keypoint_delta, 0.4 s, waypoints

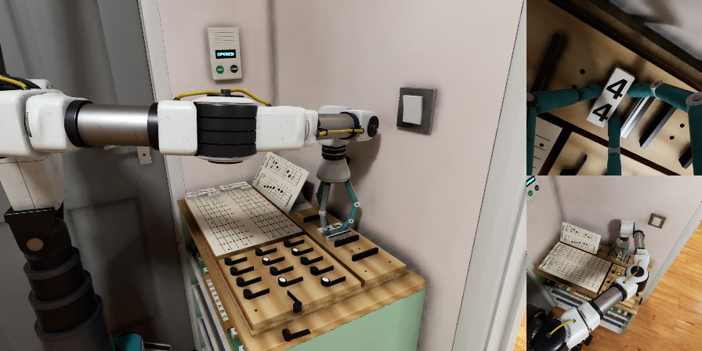R 166 434 753, 0 100 0, 41 0 -91, 35, tips 0 -24 200, 21 12 199, -21 12 199. Base. Camera 1249, -2 34 94, 100 5 0

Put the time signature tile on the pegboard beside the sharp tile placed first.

R500500500505500488495500511t500509497i492494497m509495497 B500500500
